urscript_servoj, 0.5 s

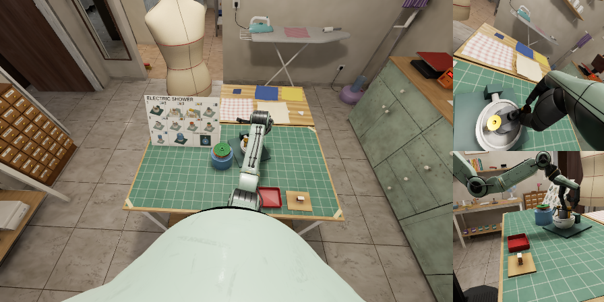R joints 11 28 82 -9 -74 14, 748 -144 1007, 0 0 -100, 90 -44 0, 12, tips 19 35 149, 20 80 150, 8 53 89, -14 48 80. Torso joints 780. Camera 103 4 1750, 58 3 -81, 5 -100 0
servoj([0.1944, 0.4968, 1.4257, -0.1600, -1.2998, 0.2489])
rq_move(228)
set_thumb([0.019, 0.035, 0.149])
set_index([0.020, 0.080, 0.150])
set_middle([0.008, 0.053, 0.089])
set_ring([-0.014, 0.048, 0.080])
set_torso([0.780])

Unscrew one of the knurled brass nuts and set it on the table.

servoj([0.3208, 0.5507, 1.3338, 0.2921, -1.3163, -0.4719])
rq_move(233)
set_thumb([0.019, 0.034, 0.149])
set_index([0.021, 0.072, 0.150])
set_middle([0.008, 0.053, 0.088])
set_ring([-0.014, 0.048, 0.079])
